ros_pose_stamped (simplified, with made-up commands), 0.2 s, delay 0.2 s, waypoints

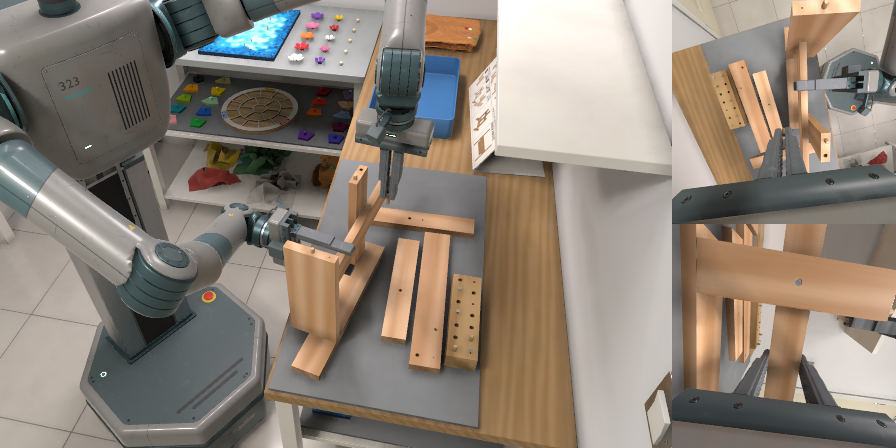R 556 196 949, 95 32 0, 0 0 100, 50. L 574 292 1080, -3 1 -100, -91 -41 2, 6. Base. Camera 1070 -376 1818, -49 51 -71, 73 68 -1
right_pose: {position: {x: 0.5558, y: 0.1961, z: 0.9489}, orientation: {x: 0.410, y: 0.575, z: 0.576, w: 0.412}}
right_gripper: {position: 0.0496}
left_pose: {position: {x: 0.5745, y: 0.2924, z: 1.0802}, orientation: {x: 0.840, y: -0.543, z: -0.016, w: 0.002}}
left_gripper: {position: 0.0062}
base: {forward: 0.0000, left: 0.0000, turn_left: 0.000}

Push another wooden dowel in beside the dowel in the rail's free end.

right_pose: {position: {x: 0.5561, y: 0.1957, z: 0.9493}, orientation: {x: 0.409, y: 0.575, z: 0.576, w: 0.412}}
right_gripper: {position: 0.0395}
left_pose: {position: {x: 0.4972, y: 0.3092, z: 1.1402}, orientation: {x: 0.820, y: -0.573, z: -0.006, w: 0.002}}
left_gripper: {position: 0.0002}
base: {forward: -0.0001, left: 0.0007, turn_left: 0.000}
